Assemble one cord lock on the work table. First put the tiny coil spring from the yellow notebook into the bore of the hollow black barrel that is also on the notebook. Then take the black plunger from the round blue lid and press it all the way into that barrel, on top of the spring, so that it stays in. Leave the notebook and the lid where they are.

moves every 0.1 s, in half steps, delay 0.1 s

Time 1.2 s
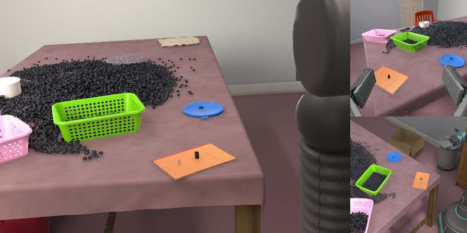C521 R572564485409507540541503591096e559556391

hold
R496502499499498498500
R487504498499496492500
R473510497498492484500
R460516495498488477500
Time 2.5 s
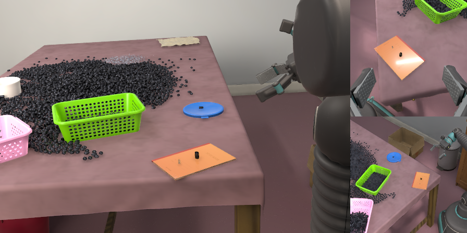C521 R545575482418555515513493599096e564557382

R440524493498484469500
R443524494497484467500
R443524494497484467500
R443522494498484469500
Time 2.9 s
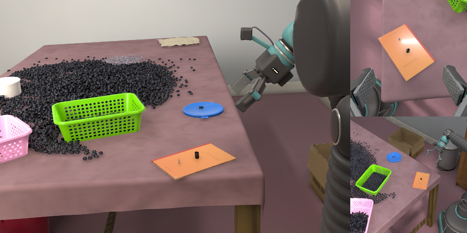C521 R532580481433574505499493600096e571557384

R440524493498484469500
R440524493498484469500
R442524493498486469500
R447522493498486471500
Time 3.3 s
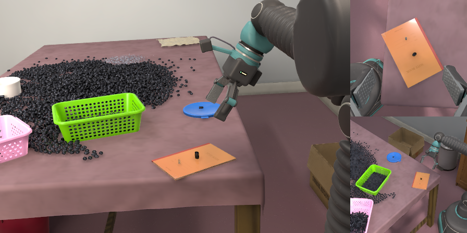C521 R520585479452588497487496599096e574556391

R456518494498488475500
R469514496498492484500
R482508498499496492500
hold
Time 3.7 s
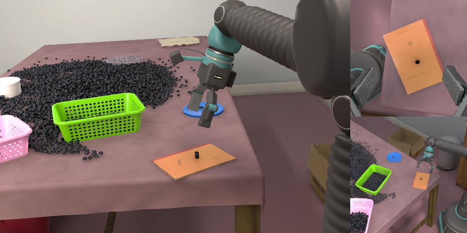C521 R512588478465593493480499598096e574555397

hold
hold
hold
R496508499499498498460
R487518498501498496460
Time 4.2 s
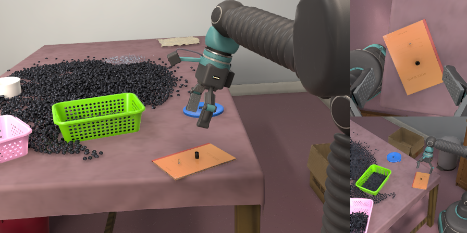C521 R512588478465593493480500598096e573555398

R474532498502498493460
R465542497501498491500
R459550497502498489460
R461548497502498489460
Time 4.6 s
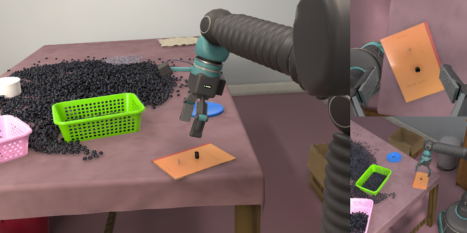C521 R506596478471595493478500598073e572555401

R471534497502500493473
R482522498501500496500
R491510499
R496504499
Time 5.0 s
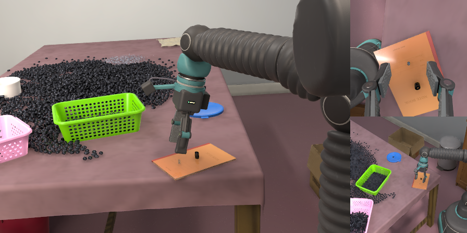C521 R501603477476597494478500597042e571555403

R500500500
hold
hold
R500506500502500495482
R498512501502500489500
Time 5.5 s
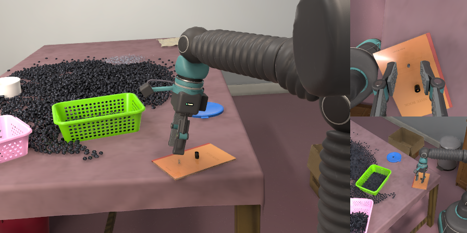C521 R501603477476597494478500597036e571555403

R496522499504500482500
R497528497505500479500
R497528497504500482500
R498524501502500489500
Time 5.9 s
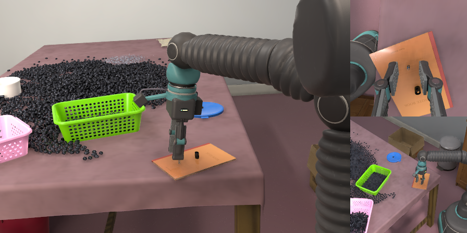C521 R500608477489599498478500597018e569555405

R500518500
R502512499
R500506500500500500500
hold
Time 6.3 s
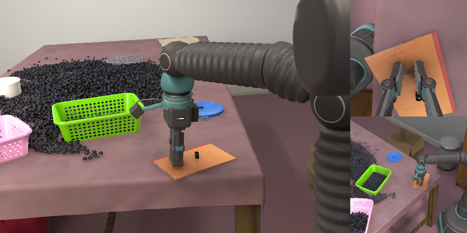C521 R500612477493600498477500597018e568555406

R500500500500500500489
hold
hold
hold
hold
